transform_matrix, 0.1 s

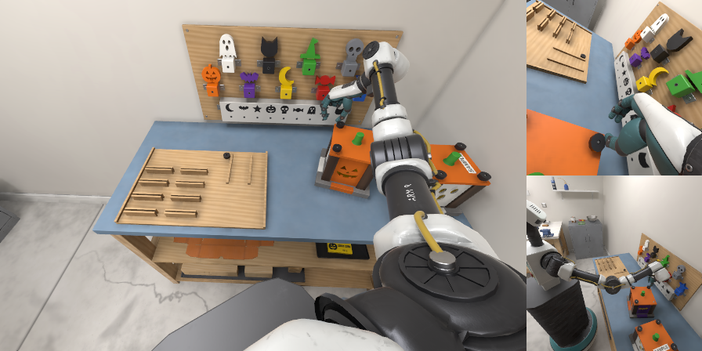R 522 -575 184, 0 0 -100, 84 54 1, 28, tips 15 28 123, 24 71 126, 6 72 125, -10 40 66, -21 38 55. Base. Head -29 49. Camera 80 -43 641, 55 -31 -78, -48 -88 2
matrix: -0.540 0.842 0.004 0.522 0.842 0.540 0.003 -0.575 0.000 0.005 -1.000 0.184; gripper: 0.028; thumb: 0.015 0.028 0.123; index: 0.024 0.071 0.126; middle: 0.006 0.072 0.125; ring: -0.010 0.040 0.066; little: -0.021 0.038 0.055
base: 0.000 0.000 0.000
head: -0.499 0.851

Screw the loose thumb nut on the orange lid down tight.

matrix: -0.541 0.841 0.005 0.504 0.841 0.541 0.000 -0.583 -0.003 0.004 -1.000 0.183; gripper: 0.034; thumb: 0.014 0.023 0.124; middle: 0.006 0.071 0.126
head: -0.500 0.848
